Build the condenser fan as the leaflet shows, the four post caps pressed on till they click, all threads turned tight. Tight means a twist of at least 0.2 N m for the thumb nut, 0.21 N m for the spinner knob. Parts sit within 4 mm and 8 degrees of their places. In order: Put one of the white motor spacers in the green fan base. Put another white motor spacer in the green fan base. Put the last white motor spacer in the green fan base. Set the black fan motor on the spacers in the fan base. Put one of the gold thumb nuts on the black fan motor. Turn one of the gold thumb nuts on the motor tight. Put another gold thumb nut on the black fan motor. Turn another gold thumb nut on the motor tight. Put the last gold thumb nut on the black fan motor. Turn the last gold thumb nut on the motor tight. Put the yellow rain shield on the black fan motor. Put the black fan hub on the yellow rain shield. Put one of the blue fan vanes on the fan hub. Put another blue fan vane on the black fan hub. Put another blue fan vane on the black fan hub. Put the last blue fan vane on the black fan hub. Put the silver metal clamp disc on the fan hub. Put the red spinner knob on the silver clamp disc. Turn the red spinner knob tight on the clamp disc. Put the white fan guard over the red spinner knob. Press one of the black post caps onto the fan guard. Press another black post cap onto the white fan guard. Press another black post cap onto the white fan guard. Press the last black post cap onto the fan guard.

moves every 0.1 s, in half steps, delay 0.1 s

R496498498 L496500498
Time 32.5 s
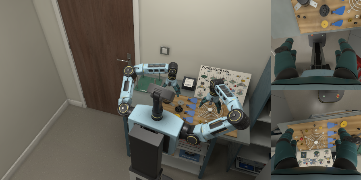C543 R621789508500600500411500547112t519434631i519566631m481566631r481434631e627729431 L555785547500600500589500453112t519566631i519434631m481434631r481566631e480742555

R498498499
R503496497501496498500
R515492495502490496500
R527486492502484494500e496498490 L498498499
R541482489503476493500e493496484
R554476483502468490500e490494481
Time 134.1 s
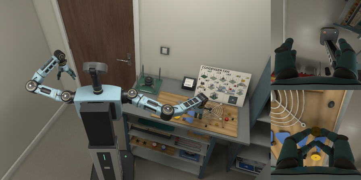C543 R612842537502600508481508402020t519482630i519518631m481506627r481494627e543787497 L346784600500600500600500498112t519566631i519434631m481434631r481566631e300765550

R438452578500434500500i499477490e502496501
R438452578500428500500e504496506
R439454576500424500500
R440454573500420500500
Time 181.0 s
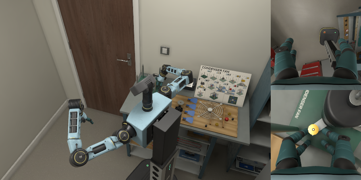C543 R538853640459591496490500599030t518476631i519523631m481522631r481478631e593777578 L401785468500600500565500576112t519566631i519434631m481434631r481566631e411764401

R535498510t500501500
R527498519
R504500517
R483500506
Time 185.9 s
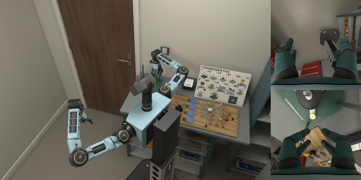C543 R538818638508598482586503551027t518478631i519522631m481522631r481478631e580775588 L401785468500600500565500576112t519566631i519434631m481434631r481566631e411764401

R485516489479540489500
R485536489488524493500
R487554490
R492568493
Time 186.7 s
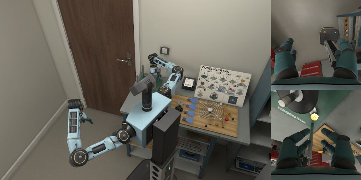C543 R535834636509594468595501530027t518478631i519522631m481522631r481478631e575778591 L401784468500600500565500576112t519566631i519434631m481434631r481566631e411764401

R501574498
R501568498
R503558499499496502500
R506538502484478507500
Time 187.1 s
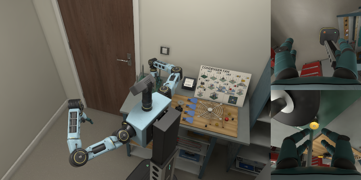C543 R535846635509594468595501530027t518478631i519522631m481522631r481478631e573779592 L401785468500600500565500576112t519566631i519434631m481434631r481566631e411764401

R508518507469458511500
R510508508466440514500
R508502507474434515500t500501500i500495500m500494500r500507500
R507500505485450511500t500503499i500497499m500496499r500504499
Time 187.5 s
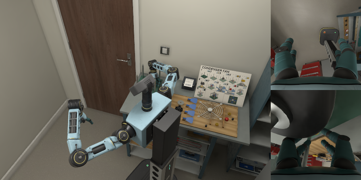C543 R535850636512589457585513551029t518476631i519522631m481522631r481478631e564782595 L401785468500600500565500576112t519566631i519434631m481434631r481566631e411764401

Rt500511496i500486495m500485495r500516494
Rt500520492i500475488m500475488r500525487
Rt500526488i500468482m500468482r500532481
Rt500525489m500476486r500523486
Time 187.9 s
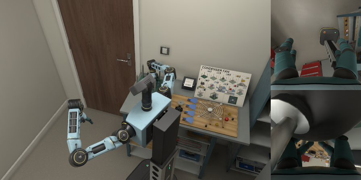C543 R536850637516588455575519564020t519478630i519514629m481506626r481495625e562783596 L401785468500600500565500576112t519566631i519434631m481434631r481566631e411764400

R503496499502504501500t500526489i500470483r500520488
R502496496505518498500
R500496494509536493500
R499496493517548490500
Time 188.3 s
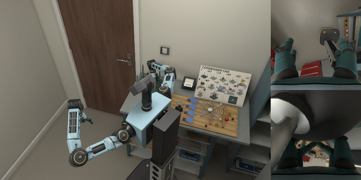C543 R536850637515588455578517561019t519479630i519514629m481506626r481496625e564782596 L401785468500600500565500576112t519566631i519434631m481434631r481566631e411764401

R497498490523554490500
R497498490530556491500
R497500490534560490500
R497502492535564493500
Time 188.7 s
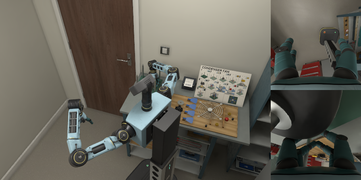C543 R535850635509593464592506538019t518480630i519514629m481506626r481496625e572780592 L401785468500600500565500576112t519566631i519434631m481434631r481566631e411764401

R497502492534564497500t500519493i500476487m500484491r500515491
R500500496524548499500t500506498i500491496m500495497r500505497
Rt500499500i500501500m500501500r500499500
Rt500498500i500502500m500502500r500498500
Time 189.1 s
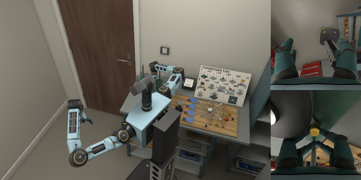C543 R533851635502598478600500509020t518479630i519515630m481507626r481495626e579778589 L401785468500600500565500576112t519566631i519434631m481434631r481566631e411764401

R504498502500502500500
R506498502487476499500
R507496505472448499500t501502500
R510494508459430505500
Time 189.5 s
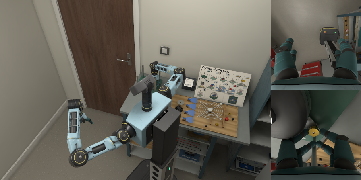C543 R534851635503597476599500513025t518476630i519517630m481508626r481493626e577779590 L401785468500600500565500576112t519566631i519434631m481434631r481566631e411764401

R509494510454426512500
R510496508460426514500t500503499
R509498506472430515500t500500501i500498501m500505505r500494505
R508498501485450511500t500499501
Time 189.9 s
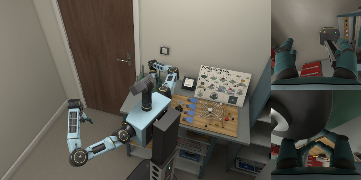C543 R535850637512589457585513551025t519476631i519517630m481508626r481493626e564783595 L401785468500600500565500576112t519566631i519434631m481434631r481566631e411764401

Rm500504504
R503498499499490502500i500497501m500500502r500500502
Ri500496500r500501501
Rt500502499i500499500m500499500r500499500
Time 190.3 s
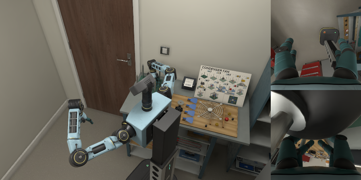C543 R536850637516588455575519563025t519474632i519515631m481513631r481488631e562783596 L401784468500600500565500576112t519566631i519434631m481434631r481566631e411764401

Rt500512496i500487494m500486493r500513494
Rt500521492i500474486m500474485r500525486
R500498496500502500500t500526489i500466478m500468478r500532479
R500498496503518497500m500474482r500527482e504492502
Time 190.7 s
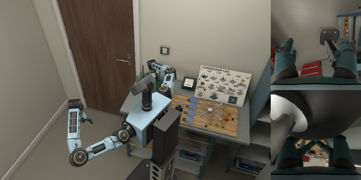C543 R536850637516588455575518564020t519477630i519513630m481505628r481494628e562783596 L401785468500600500565500576112t519566631i519434631m481434631r481566631e411764401

R498498495507536492500i500466479m500474482
R497498492516548492500i500467479r500526482
R495498491523552490500
R495500491530556491500
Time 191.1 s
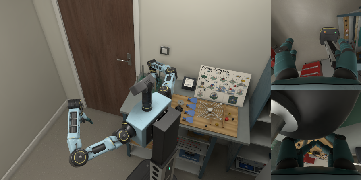C543 R536850636512590458586512550019t519478630i519513630m481505628r481495628e567781594 L401785468500600500565500576112t519566631i519434631m481434631r481566631e411764401

R493500491534558490500
R492502493535562493500
R494502493534562497500t500518494i500473485m500480487r500521487
R497502497523548501500t500506499i500490496m500493497r500507497
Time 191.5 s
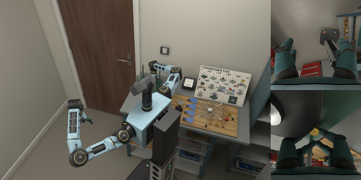C543 R534851635506596472598500521019t518479629i519514631m481505628r481495628e577779590 L401785468500600500565500576112t519566631i519434631m481434631r481566631e411764401

Rt500498500i500500499m500501500r500499500
Rt501497500i500502499m500503500r500497500
Ri500501499
hold
